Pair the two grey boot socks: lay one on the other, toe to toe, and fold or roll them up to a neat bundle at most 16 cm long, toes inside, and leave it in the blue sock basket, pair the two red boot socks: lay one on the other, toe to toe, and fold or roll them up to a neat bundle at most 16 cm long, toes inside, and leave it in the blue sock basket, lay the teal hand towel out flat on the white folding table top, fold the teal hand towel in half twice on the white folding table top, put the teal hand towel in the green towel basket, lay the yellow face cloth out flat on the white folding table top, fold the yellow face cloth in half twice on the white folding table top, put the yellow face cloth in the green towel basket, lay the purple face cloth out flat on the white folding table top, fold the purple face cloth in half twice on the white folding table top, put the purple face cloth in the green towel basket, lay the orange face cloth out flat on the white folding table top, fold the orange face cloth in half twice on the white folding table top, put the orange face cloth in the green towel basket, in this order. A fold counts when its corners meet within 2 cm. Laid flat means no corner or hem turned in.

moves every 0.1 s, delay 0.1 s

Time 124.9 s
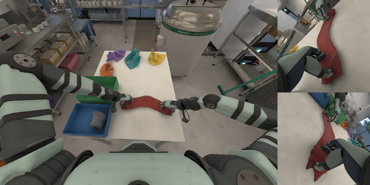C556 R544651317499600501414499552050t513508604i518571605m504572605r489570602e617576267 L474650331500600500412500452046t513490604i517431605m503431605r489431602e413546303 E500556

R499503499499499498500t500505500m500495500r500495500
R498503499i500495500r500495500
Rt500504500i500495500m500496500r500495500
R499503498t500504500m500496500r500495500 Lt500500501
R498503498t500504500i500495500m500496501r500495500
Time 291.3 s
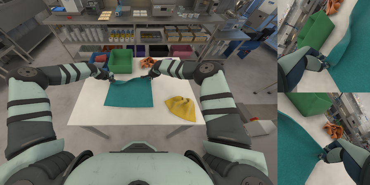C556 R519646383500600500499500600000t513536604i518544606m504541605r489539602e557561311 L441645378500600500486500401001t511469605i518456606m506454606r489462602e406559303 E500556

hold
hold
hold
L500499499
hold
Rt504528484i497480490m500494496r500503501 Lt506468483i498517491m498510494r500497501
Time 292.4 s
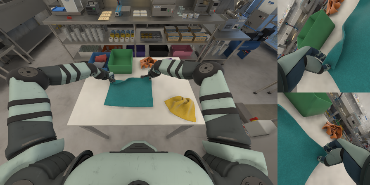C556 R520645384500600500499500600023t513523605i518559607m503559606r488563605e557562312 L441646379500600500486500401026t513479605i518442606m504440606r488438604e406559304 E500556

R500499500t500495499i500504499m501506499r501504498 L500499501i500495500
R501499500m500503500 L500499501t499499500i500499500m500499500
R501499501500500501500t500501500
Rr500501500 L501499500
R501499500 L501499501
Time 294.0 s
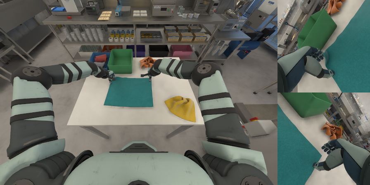C556 R520645386500600500499500600050t513508604i518571605m503571605r490571602e556562312 L441645382500600500486500401050t512492604i517429605m503429605r490429602e408560305 E500556

R502486501t500498500r500502500 L498484510m500498500
R501479499500499499500 L498479510
R502475493500496499500 L497474501500503500500
R502472486500493500500 L496472489500506500500
R502475476500491500500 L494474476500507500500e478487483
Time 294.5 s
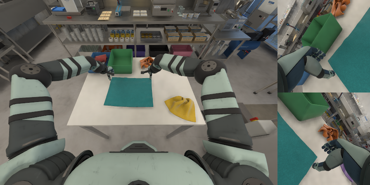C556 R520637386500600500498500600054t512506604i518573605m503573605r490573602e558558310 L439637385500600500485500401054t512494604i517427605m503427605r490427602e409556304 E500556

R501480468500491500500 L494479468500508500500
R500489466500492500500 L494488467500507500500
R500496467499492500500 L495496468500505500500
R501501468499493500500 L496500469500504500500
R501501467499493500500e520498492 L497501469500504500500
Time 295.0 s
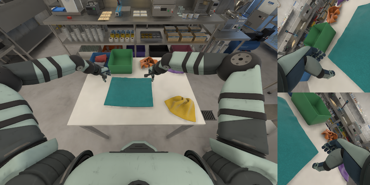C556 R520629372501600500482500598054t512506604i518573605m503573605r490573602e570548306 L436629371500600500473500404054t512494604i517427605m503427605r490427602e396550294 E500556

R500501466500493500500 L498501468500504500500
R500502464500494500500 L498502466499504500500
R500504464499494500500 L498502466499504500500
R500505463499493500500 L499503465500504500500
R500506462500493500500 L499506464500504500500
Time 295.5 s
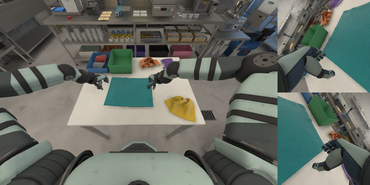C556 R519630354501600500470500596054t512506604i518573605m503573605r490573602e579546301 L435630354500600500466500406054t512494604i517427605m503427605r490427602e386550283 E500556

R500507462500494501500 L500507465500504500500
R499508464499494500500 L501508467500504500500
R500509468499495500500 L501508471500503500500e488514485
R500507477500496500500 L501506478499502500500
R500504486 L501504486
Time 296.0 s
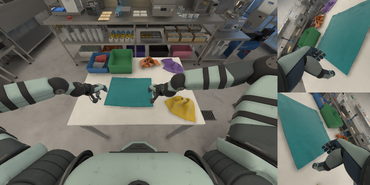C556 R519634336500600500460500592054t512506604i518573605m503573605r490573602e584546298 L435634337500600501460501409054t512494604i517427605m503427605r490427602e377555273 E500556

R500502493e502505501 L501502494500501500500
hold
hold
hold
R500502499500498500500 L501501499500502500500
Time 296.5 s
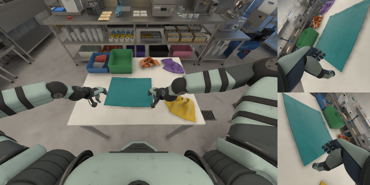C556 R518635332500600500458500591054t512506604i518573605m503573605r490573602e585548298 L435635334500600500458500409054t512494604i517427605m503427605r490427602e376557271 E500556

R499505499500497500500 L502505500500504500500
R497511500500495500500 L504511502500506500500
R495515501500493500500 L505515503500509500500
R495518501500491500500 L506518504500511500500
R494519501500491501500 L506518503500511500500
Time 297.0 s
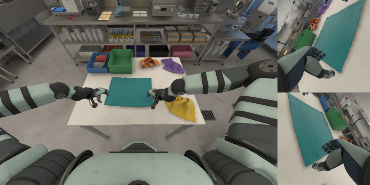C556 R517640332501600500452500588054t512506604i518573605m503573605r490573602e585551300 L436640335500600500450500413054t512494604i517427605m503427605r490427602e377559273 E500556

R494519501500491501500 L506518503500511500500
R495517501500492500500 L506517503501511500500
R496512500500494500500 L505513502501508500500
R498507499501496500500 L503508501500505500500
R499503499
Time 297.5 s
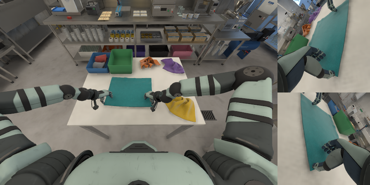C556 R514649333501600499439501579054t512506604i518573605m503573605r490573602e585558302 L439649337500600500435500424054t512494604i517427605m503427605r490427602e379561279 E500556

R500501499
R501500499500500501500
hold
hold
hold
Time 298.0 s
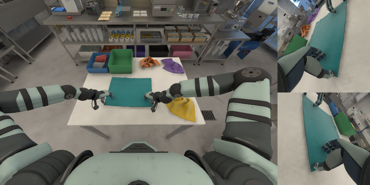C556 R514650333500600500438500578054t512506604i518573605m503573605r490573602e585560302 L439650337500600500433500425054t512494604i517427605m503427605r490427602e380561280 E500556

R500500499 L500501499
R500502499 L500502499
R500503499 L500502499
R501503499 L501502499
R501503499 L501503499
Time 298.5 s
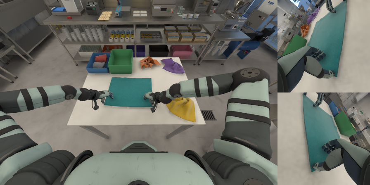C556 R514651333500600500438500578054t512506604i518573605m503573605r490573602e585560302 L439651337500600500434500425054t512494604i517427605m503427605r490427602e380562280 E500556

L500503499
Lt501501500
R501503499m500501500 L500502499m501499501
Rt500499500i499501500 Li500499500
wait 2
R501503500t500504500i500496500m500497500r500496500 L501503499t500496500i500504500m500503500r500504500
R500503500t500505500i500495500m500495500r500495500 L501503500t500495500i500505500m500505500r500505500
R499502501r500495500 L502502500i500505500m500505500r500505500
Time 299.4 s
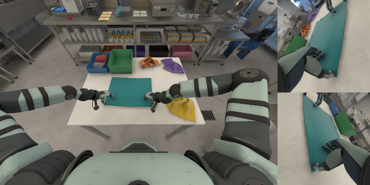C556 R514651334500600500438500578054t512506604i517572605m503572605r490573602e585561303 L439651338500600501434500425054t512494604i517428605m504428605r490428602e380562281 E500556

R499503501t500505500i500495500m500495500r500495500 L501502500t500495500i500505500m500505500r500505500
R500503501t500505500i500495500m500495500r500495500 L501502500t500495500i500505500m500505500r500505500
R500502501t500505500i500495500r500495500 L501502501t500495500i500505500m500505500r500505500
R500502501t500505500i500495500m500496500r500495500 L502503501t500495500i500505500m500504500r500505500
R500503501t500505500i500495500m500496501r500495500 L502503501t500496500i500505500m500504500r500505500
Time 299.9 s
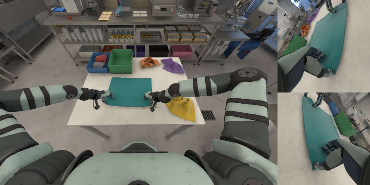C556 R513651335500600500438500578043t512510604i517566605m503566605r490564602e584561303 L440651339500600500433500425042t512489604i517434605m504435605r490436602e381562282 E500556

R499503501t500505500i500495500m500496501r500495500 L501502500t500496500i500505500m500504500r500504500
R499503500499500499500i500495500m500496500r500495500 L501502500t500495500i500505500m500504501r500504500
R499503500t501505500i500495500m500495500r500495500 L501503501i500505500m500504501r500504500
R500503500t501505500i500495500m500495500r500495500 L501503501t500495500i500505500m500504500r500504500
R500502500i500495500m500496500r500495500 L501502500t500495500i500505500m500505500r500504500
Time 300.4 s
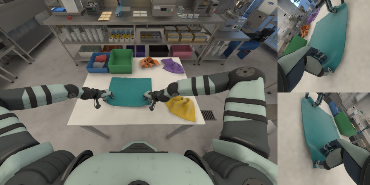C556 R512651336500600500438500578032t512515604i517560605m503560605r490557602e583560304 L441651340500600500433500425031t512484605i517441605m504441605r490442602e382562283 E500556

R500503501t500505500i500495500m500495500r500495500 L501503500t500495500i500505500m500505500r500504500
R499503501t500505500i500494500m500496500r500495500 L501503500t501495500i500505500r500504500
R500503501t500505500i500494500m500496500r500495500 L501502500t501494500i500505500m500504500r500504500
R500503500t500505500i500494500m500496500r500495500 L501503500i500506500m500504500r500504500
R500503500t500505500i500494500m500496501r500495500 L501503501t500494500i500506500m500504500r500504500
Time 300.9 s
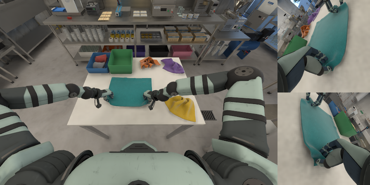C556 R511651337500600500438500578020t513521605i517553606m503553605r490550602e582560305 L442651341500600500433500425019t512479605i517447606m504447605r490448602e383561284 E500556

R500503500t500505500i500493500m500496501r500495500 L501503501t500494500i500507500m500504501r500504500
R500503500t500506500i500493499m500495500r500495500 L501503500i500507499m500504500r500504500
R500503500t500506500i500492499m500494500r500495500 L501503500t500494500i500508499m500505500r500504500
R500503501t500506500i500492499m500495500r500495500 L501503500t500493500i500507499m500505500r500504500
R500503500t500507500m500495500r500495500 L501503500t500492499i500507498m500505500r500505500
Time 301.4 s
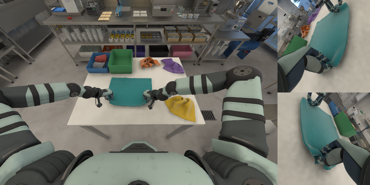C556 R510651338500600500438500578007t512527605i518546606m503547605r490543603e581560305 L442651342500600500434500425007t512473605i518454606m504453605r490454602e384561285 E500556

Rt500503499i500493498m500494499 Lt500496499i500506498m500505500r500505500
Ri500497499m500494499r500497499 Li500503499m500506500r500505500
Rt501514496i499493497m500497498 L500503499t500494498i500502499m500504499
Rt503529490i498486494m501494496 Lt502479493i498509496m500504497
Rt505541480i497480489m501491494 Lt504465485i497516492m501507495
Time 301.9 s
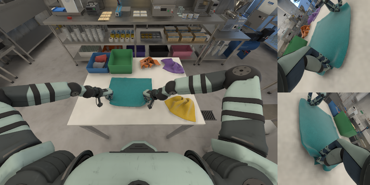C556 R510651338500600500438500578004t512525606i518541605m503542606r489539603e580560305 L443651342500600500433500425003t512474606i518459605m503458606r490461602e384561286 E500556

Rt506543476i497478487m501489493 Lt506457476i497522488m501510493
hold
Rt506541477r502492496
Lm501511494
hold
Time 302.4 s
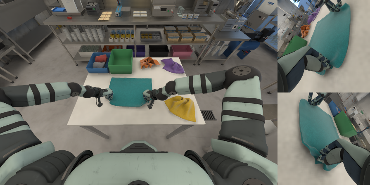C556 R510651338500600500438500578002t512528605i518542606m504543605r488541603e580560305 L443651342500600500433500425000t513471605i518459605m503458605r490462602e384561286 E500556

Rr503494497
L500502499
R501502499
hold
hold
R501500500 L500499499
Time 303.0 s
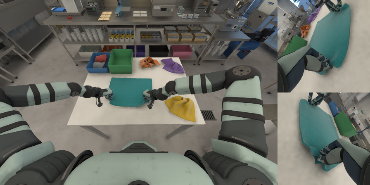C556 R510651338500600500438501578002t513528605i518542606m504543605r490539603e580560305 L443651342500600500434500425000t513471605i518459605m504458605r490462602e384561286 E500556

R501497501500501500500 L500497500
R501493502500502500500 L500493501500499500500
R501488503500503500500 L501487503500498500500
R501485503500503501500 L501484503500497500500
R501484503500503501500 L501484503500497500500
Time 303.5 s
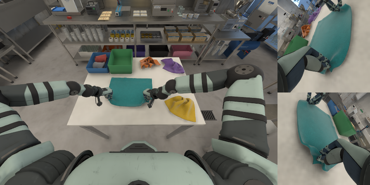C556 R510648339501600499440501580002t513528605i518543606m504542605r490539603e580558304 L443648342500600500435500424000t513471605i518459605m504457605r490462602e384559285 E500556

R501484503500503500500 L501484504500497500500
R501485504 L501485504500498500500
R500489503500502500500 L501489503
R500493502 L501493501500499500500
R500497500 L501496500
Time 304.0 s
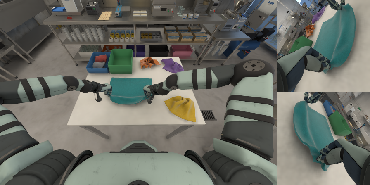C556 R510641341500600499443501582002t513528605i518543606m504542605r490539603e580553303 L443641345500600499438500422000t513471605i518459605m504457606r490462602e385556284 E500556

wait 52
Lm500512493
hold
hold
hold
hold
hold
hold
R501497500501501500500 L501498500500499500500
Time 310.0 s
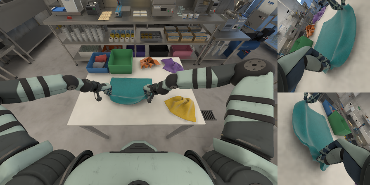C556 R510640341500600499444501583002t513528605i518543606m504542605r490538603e580552303 L443640345500600499438500421000t513471605i518459605m503458605r490462602e385555284 E500556

R501495502501502500500 L501495502500498500500
R501492505500503500500 L501491506501497500500
R501489509500505500500 L502489509501495500500
R502487512500506500500 L502488511500493501500
R502487513501507500500 L502488513500493501500
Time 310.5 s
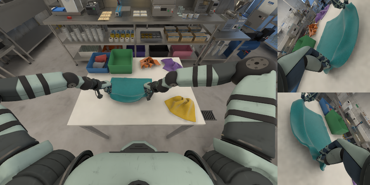C556 R511637345500600500449500586002t513528605i518543606m504542605r490538602e579550303 L444637348501600500443500418000t513471605i518459605m503458605r490462602e386554285 E500556

R502489515501507500500 L502489514501493500500
R501491516501508500500 L502491515501492500500
R501494516500508500500 L502494515500491501500
R502497517500509500500e491504505 L502497516500490501500
R502498518500510500500 L502498517500490500500
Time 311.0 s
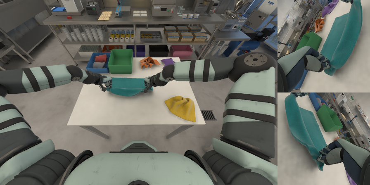C556 R511632353500600500461500592002t512528605i518543606m504542605r490538602e575548303 L444632356500600500456500410000t512470605i518459605m503457605r490462602e391550289 E500556

R502499518500510500500 L502498518501490500500
R502498518501510500500 L502498517501489500500
R502499518501510500500 L502499517500489500500t506460477
R502500518501509500500 L502501517500490500500
R502503517500508500500 L502503516500491500500e513507513
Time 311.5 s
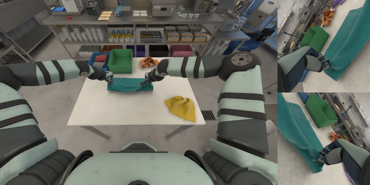C556 R512632363500600501478499598002t511528605i518542606m504543605r490538602e569549306 L445632366500600500474500403000t512470605i518459605m503457606r490462602e398549295 E500556

R501506516500508500500 L502506516500492500500
R501508516500508500500 L501508516500492501500
R501510515501508500500 L502510515501492501500
R502511514501508500500 L502511513501492500500
R502513513500508500500 L502513512500493500500
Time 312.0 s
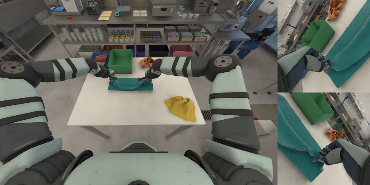C556 R513636372500600501493499600002t511528605i518542605m504543605r490538603e562553309 L446636375499600500489500401000t511470605i518459605m503457606r490462602e406552301 E500556

R501513511500508500500 L501513511500494500500
R501513509501507500500 L501513509500495500500
R501511507501505500500 L501511506501495500500
R501509504500504500500 L501508504501496500500
R501505501 L501505502
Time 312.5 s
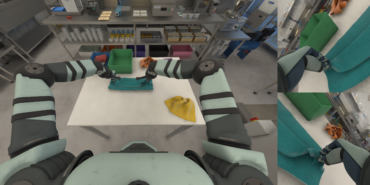C556 R513643378500600501505499600002t510528605i518542605m504543605r490538603e555559311 L446643380500600500499500400000t511470605i518459605m503457606r490462602e412557306 E500556

L501502500
hold
R501499499
hold
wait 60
R500499499499501500500 L500499499499499500500
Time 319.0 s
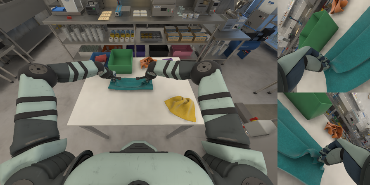C556 R514644378500600500506500600002t510528605i518542605m504543605r490538603e554560312 L446644381500600500500500400000t511470605i518459605m503457606r490462602e413559307 E500556

R500499499498501500500 L500499499497499500500
R500500499495501500500 L501499499495499500500
R501500499493501501500 L501499498493498500500
R501499498491501501500 L501499498491498499500
R501499498490501501500i497477487 L500500498490497499500
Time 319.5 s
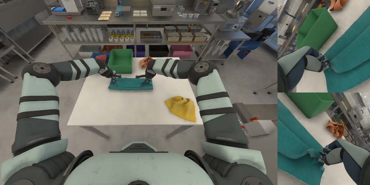C556 R513645378499600492508508599002t510528605i518542605m504543605r490538603e552561312 L446644380500600492503492400000t511470605i518459605m503457606r490462602e415559308 E500556

R500499498489501501500 L500500498489497500500
R501500498489501501500 L500500498489497500500
R501500498489501501500 L500499499489498499500
R501500498489502501500 L500499498489497499500
R500499498490502500500 L501500498489497499500
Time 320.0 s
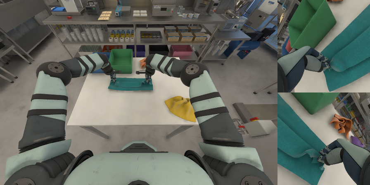C556 R513645377497596472509528596002t510528605i518541605m504543605r490538602e546563312 L446645379503596472507472404000t511470605i518460605m503457605r490462602e423560310 E500556

R501500498489501500500 L501500498489497500500
R502501497489501501500 L500500498489498500500
R501500497490501501500 L499501497489497499500
R500498498492501501500 L499501497490497499500
R498496497492501501500e483523495 L501499497492498500500e534529502
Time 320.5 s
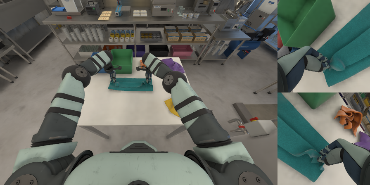C556 R513645376494589454511546588001t510528605i518541605m504542605r490538602e530572311 L446645378506588453511453413000t511470605i518460605m503457605r490462602e437567314 E500556

R501498495493501500500e495513498 L502497497495499500500
R502499494496500500500e499507500 L502498497497499500500
L500499496
L500499496
R501500496 Lm501511494
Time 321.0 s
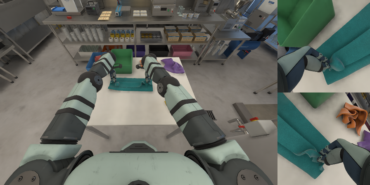C556 R513645376493585448512553584001t510528605i518541605m504542605r490538602e526578310 L446645378507585447513447416000t511470605i518460605m503458605r490462602e446575314 E500556

hold
hold
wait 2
L500499496
R502498495499500500500 L500498494
hold
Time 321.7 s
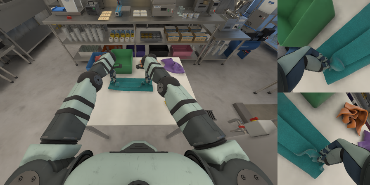C556 R513645375493585448512553584001t510528605i518541605m504542605r490538602e526578310 L446645378507585447513447416000t511470605i518460605m503458605r490462602e446574314 E500556

hold
hold
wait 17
R501499498501500500500t507535482i498484491m500494496r500500499 L500499498501500500500t506466483i498516491m501507496r499496501
R501499499502500500500t504514495i500503500m499508501r499512501e503496501 L500499499502500500500t503489495i500495500m500492500r498487502
R502498499503500500500t503488500i500524502m500519501r499525501e503494502 L500498499502500500500t502514500i500476502m500481501r499473501
